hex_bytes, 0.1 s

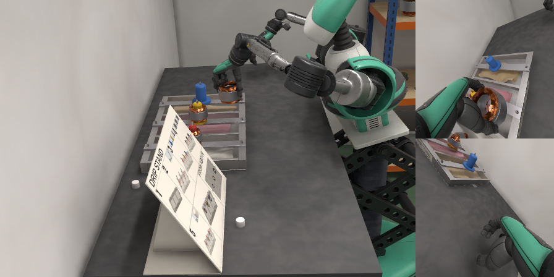R 188 760 2181, -1 100 2, -95 -1 -31, 42, tips 15 18 124, 23 76 126, 6 76 125, -10 40 66, -21 39 60. L 28 670 1637, 1 100 -1, 72 -1 -69, 74, tips 15 -1 125, 23 -90 126, 6 -90 126, -10 -42 56, -22 -42 51. Base. Camera 845, -3 46 89, 100 7 0

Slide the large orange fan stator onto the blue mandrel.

8008008008008008008ED8008008008008008008008008008008008008008008008717317DC8017FE81C61E800800800800800800800800800800800800800800800800800800
